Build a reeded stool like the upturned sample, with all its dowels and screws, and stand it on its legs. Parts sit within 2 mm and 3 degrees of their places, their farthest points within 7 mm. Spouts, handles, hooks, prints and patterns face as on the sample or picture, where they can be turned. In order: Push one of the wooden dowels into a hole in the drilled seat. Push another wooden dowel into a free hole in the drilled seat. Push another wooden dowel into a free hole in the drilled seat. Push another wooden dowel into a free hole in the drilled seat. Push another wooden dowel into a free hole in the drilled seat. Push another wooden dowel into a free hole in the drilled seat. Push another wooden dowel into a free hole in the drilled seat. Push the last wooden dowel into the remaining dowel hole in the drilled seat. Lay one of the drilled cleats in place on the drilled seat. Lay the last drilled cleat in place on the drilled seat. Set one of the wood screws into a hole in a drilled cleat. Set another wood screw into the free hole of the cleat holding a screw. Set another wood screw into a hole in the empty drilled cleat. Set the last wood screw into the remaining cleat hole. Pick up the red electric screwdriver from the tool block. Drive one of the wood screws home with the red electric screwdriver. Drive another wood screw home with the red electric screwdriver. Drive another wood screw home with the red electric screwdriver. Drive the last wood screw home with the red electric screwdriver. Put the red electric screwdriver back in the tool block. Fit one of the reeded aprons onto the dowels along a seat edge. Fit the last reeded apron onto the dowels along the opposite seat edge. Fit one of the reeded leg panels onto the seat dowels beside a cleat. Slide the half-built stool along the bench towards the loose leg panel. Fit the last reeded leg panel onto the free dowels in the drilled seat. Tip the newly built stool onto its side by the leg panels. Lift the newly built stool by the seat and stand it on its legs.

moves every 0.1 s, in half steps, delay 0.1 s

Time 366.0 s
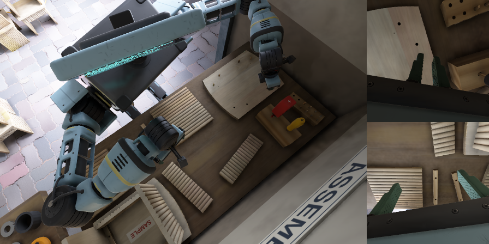C570 R477674284500600500435500424110e416630239 L594698361534594500507498400018e561643437

L585494465490532497500
L585498457493532497500
L584502453496534498500
L581506448498534497500
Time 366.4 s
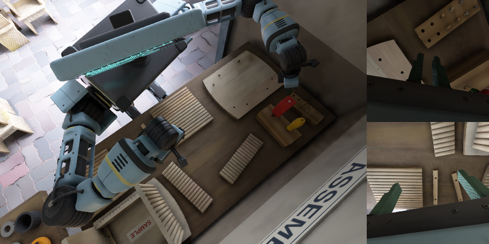C570 R477674284500600500435500424110e416630239 L613697353533594487482493402018e563645429

L571520448502528496500e510506424
L559532451508524497500
L540532462510516498500
L520530476510508498500
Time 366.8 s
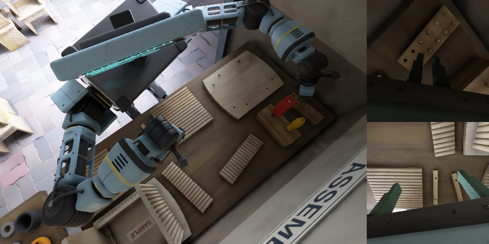C570 R477674284500600500435500424110e416630239 L627702343531594484462496407018e564647413

L506518488506504498500
hold
hold
hold
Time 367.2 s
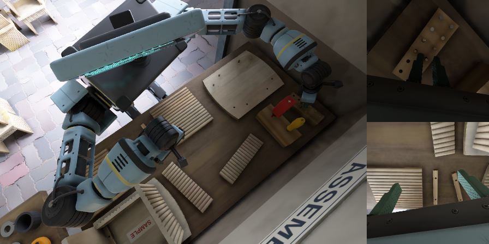C570 R477674284500600500435500424110e416630239 L629705341531594486460500408018e564648409

hold
hold
hold
L499500498
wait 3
L500518500
L500536500
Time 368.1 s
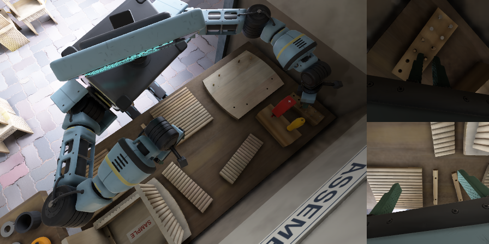C570 R477674284500600500435500424110e416630239 L629707341531594486460500408018e564649409

L500540500
L500530500
L500516500
hold
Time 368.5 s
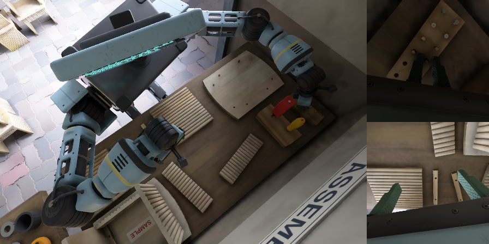C570 R477674284500600500435500424110e416630239 L629713341531594486460500408018e564652409

hold
L500500503500500500482
hold
L500500500
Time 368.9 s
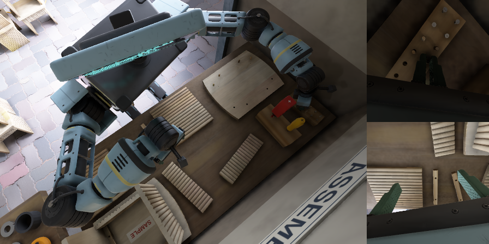C570 R477674284500600500435500424110e416630239 L629713341531594486460500408007e564652409

hold
hold
hold
L500480500
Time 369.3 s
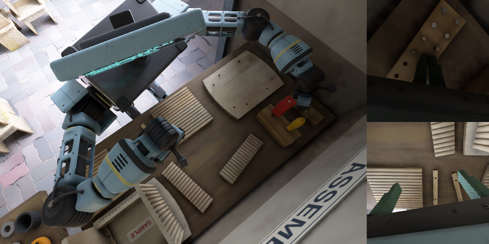C570 R477674284500600500435500424110e416630239 L629713341531594486460500408006e564652409

L497460502
L481452508498498504500
L463456516494498509500e499476544
L437466529489498515500e496476574
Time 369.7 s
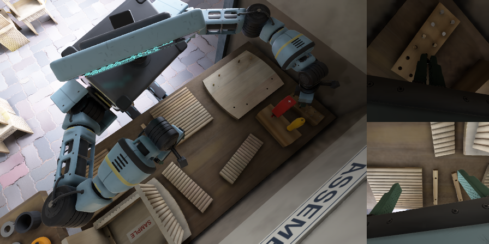C570 R477674284500600500435500424110e416630239 L624704343529595485461497408006e565648414

L416476537487498519500
L406478537487502519500
L401480533491504519500
L399480527494506516500
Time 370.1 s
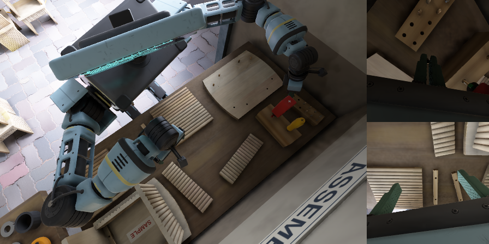C570 R477674284500600500435500424110e416630239 L605699350516596476462484409006e562646433

L398480518498510511500
L397484506502514506500e490492534
L398488498506514501500e494490519
L400498487509514496500e496488498
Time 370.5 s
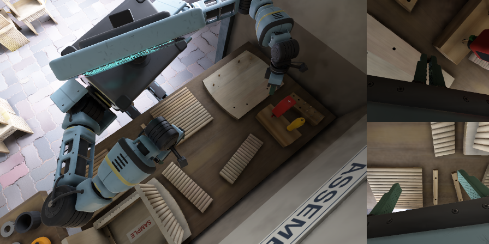C570 R477674284500600500435500424110e416630239 L583696353510597476455483412006e560645441

L402506479510512490500
L407518472511506485500
L413528471510498483500
L424536472506490484500
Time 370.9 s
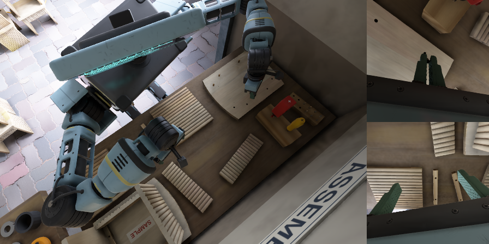C570 R477674284500600500435500424110e416630239 L563699348519597483450495414006e562643434

L436540479501484484500
L451534486499484488500e508502448
L466524490499488491500
L484512494499494496500
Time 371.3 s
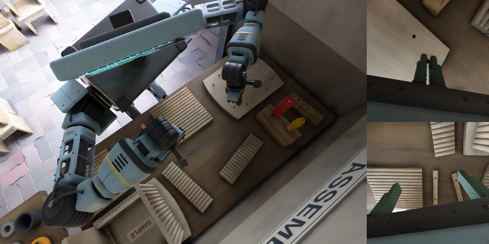C570 R477674284500600500435500424110e416630239 L552706344531594486459500409006e564644423

hold
L500500500
hold
L500502500
L500514503
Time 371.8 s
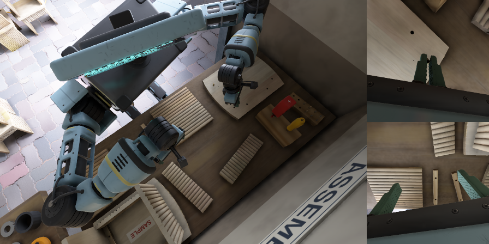C570 R477674284500600500435500424110e416630239 L551707344531594486460500408006e564644423

L499524506500498500500
L498524504
L498518501
L500514500
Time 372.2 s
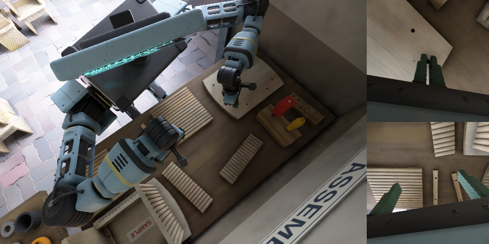C570 R477674284500600500435500424110e416630239 L551711345531594487461500408006e564647423

L500514500
hold
hold
hold
L502502499501500502510
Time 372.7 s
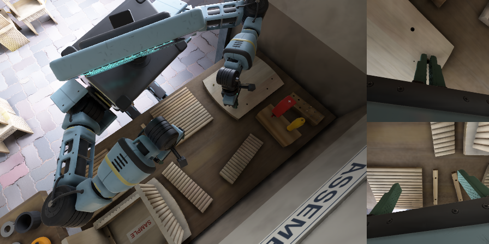C570 R477674284500600500435500424110e416630239 L551712345532594487461500408006e564648422

L502496499500500500507
L500486500
L500480500
L500482500
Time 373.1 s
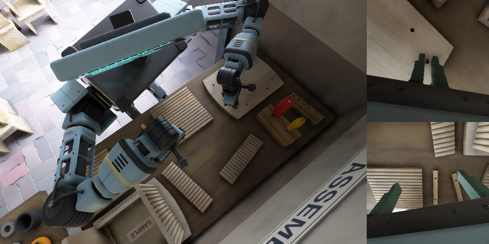C570 R477674284500600500435500424110e416630239 L551711345532594486461500408013e564647423

L500484500
hold
L500496500
hold
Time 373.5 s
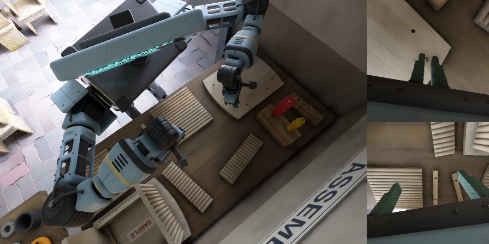C570 R477674284500600500435500424110e416630239 L551708345532594487461500408013e564646423

L500500500500500500487
hold
hold
hold
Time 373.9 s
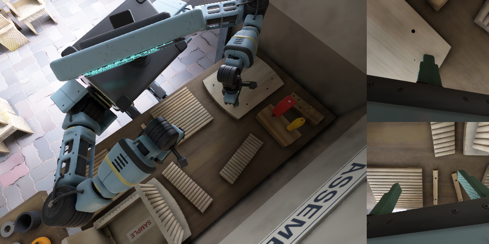C570 R477674284500600500435500424110e416630239 L551708345532594487461500408000e564646423

L500506500
L500514500e501500502
L500522500e500506497
L500524500e502508499
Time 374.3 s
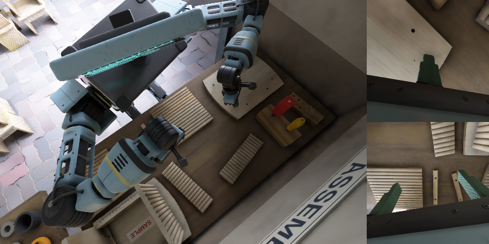C570 R477674284500600500435500424110e416630239 L551710345532594486461500408000e564646423

L500530500
L500534500
L500532500
hold
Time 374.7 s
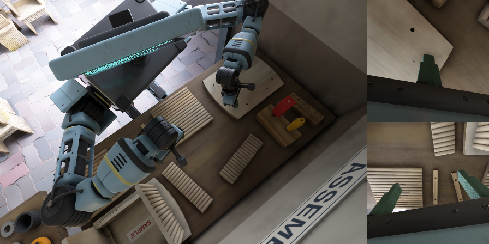C570 R477674284500600500435500424110e416630239 L551712345533593486461500408000e564647422

hold
L503508500
L510488503502502503518
L538468505500506497500
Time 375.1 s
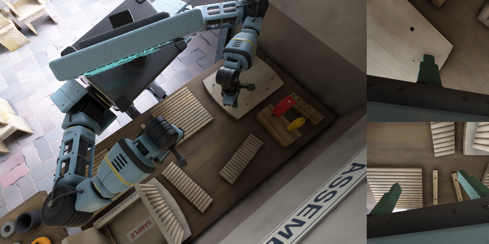C570 R477674284500600500435500424110e416630239 L551711345532594487460500408002e564647423

L567458512499510491500
L588462517498512487500e491482553
L599468516498514484500
L604472515498514484500
